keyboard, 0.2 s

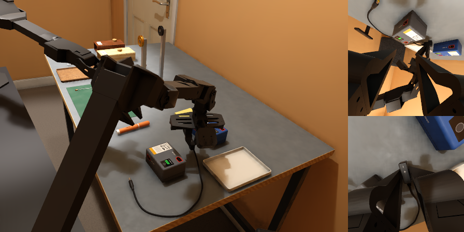R 98 500 636, -2 99 17, 99 -1 16, 13. L -70 405 609, 71 62 -35, 45 -1 89, 36. Camera 542, 5 54 84, 100 -9 0

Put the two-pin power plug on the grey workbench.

R> f13 s1 x5 L> f1 w1 x1
